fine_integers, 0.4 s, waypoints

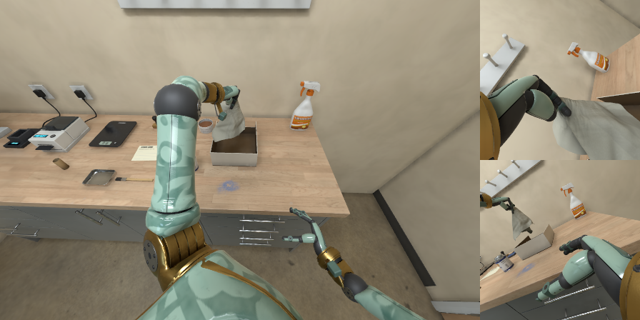R 347 84 80, -36 90 -26, 93 37 0, 81, tips 13 -10 103, 18 87 105, 3 89 105. L 486 498 266, 40 29 -87, -91 1 -41, 0, tips 8 -50 93, 19 -18 91, 5 -38 52. Camera 111 60 601, 44 48 -76, 73 -68 0
34694,8423,7998,-10739,-15872,-8219,8060,1305,-1013,10334,1821,8725,10489,309,8891,10543,48565,49769,26595,-19142,18123,-1271,0,837,-4958,9292,1905,-1830,9146,527,-3847,5198

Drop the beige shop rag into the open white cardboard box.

34641,8462,8006,-10720,-15872,-8226,8060,1297,-1032,10389,1822,8924,10486,312,8912,10540,49230,51249,17753,-18452,18178,-1127,3,1560,-5567,9108,2105,-930,8346,526,-3818,5159
